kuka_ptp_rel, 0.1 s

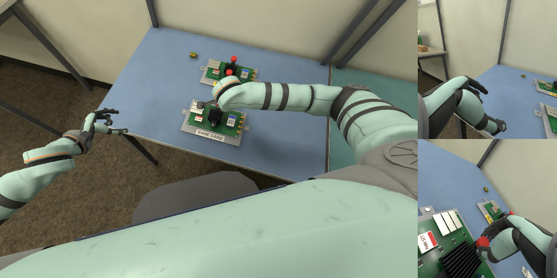R joints 43 44 -62 115 52 -106 122, 437 -149 64, -1 1 -100, 97 -25 -1, 17, tips 13 25 104, 20 55 105, 5 55 105. L joints 7 63 -34 130 23 -42 119, 400 183 131, 23 -73 -65, -95 -31 0, 42, tips 13 -2 104, 13 -77 105, 5 -36 62. Torso joints 304. Base. Head -14 63. Camera 85 -15 609, 37 -11 -92, -24 -97 2

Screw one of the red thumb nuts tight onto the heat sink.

R: PTP_REL {A1 -1.50, A2 -4.18, A3 3.03, A4 -2.41, A5 4.17, A6 -10.32, A7 9.84}
R: GRIP(1.5)
R: SET_index({index_x -0.4, index_y 0.9, index_z 1.3})
L: PTP_REL {A1 -0.01, A2 -0.03, A3 0.00, A4 0.04, A5 -0.02, A6 -0.07, A7 0.02}
L: GRIP(41.9)
